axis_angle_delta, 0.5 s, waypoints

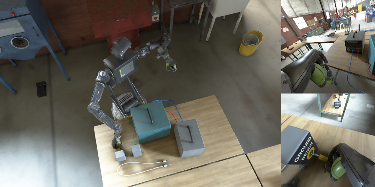R 567 -492 21, 56 7 -82, -39 -86 -34, 0, tips 17 35 106, 19 53 108, 7 46 62, -10 43 55, -22 42 50. L 401 299 337, 34 -24 -91, -91 -32 -26, 15, tips 17 -26 107, 17 -68 108, 6 -43 75, -10 -40 67, -21 -39 59. Base. Camera 1228 -629 2040, -42 28 -86, 64 77 -6

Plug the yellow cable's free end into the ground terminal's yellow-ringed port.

right position: 0.2 -0.1 0.1; thumb: 0.1 0.9 -0.4; index: 0.2 -0.9 -0.5; middle: 0.0 0.0 0.0; ring: 0.0 0.0 0.0; little: 0.0 0.0 0.0
left position: 0.0 0.0 0.0; thumb: 0.0 0.0 0.0; index: 0.0 0.0 0.0; middle: 0.0 0.0 0.0; ring: 0.0 0.0 0.0; little: 0.0 0.0 0.0
base: 0.0 0.0 0.0
